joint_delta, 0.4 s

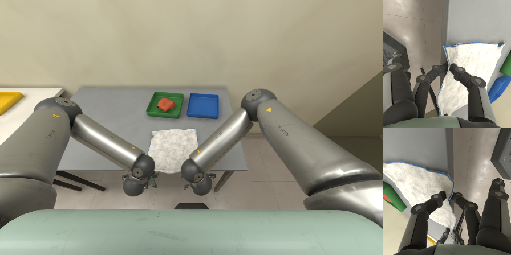R joints 82 -1 -127 123 -72 -57 35, 351 10 25, 48 18 -86, -87 0 -49, 0, tips 0 -9 146, 23 90 140, 0 4 148, -23 90 140. L joints 81 29 -134 136 -79 -67 27, 350 210 25, 49 7 -87, 87 0 50, 0, tips 0 13 145, 23 -87 141, 0 -4 148, -23 -85 142. Torso joints 777. Base. Head 0 53. Camera 129 1 695, 60 0 -80, 0 -100 0

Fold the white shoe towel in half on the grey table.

R592491538537496604544500t500517491i500500501m500473484r500500501 L589560538544541600390501t500483492i500508503m500526485r500507504 T498
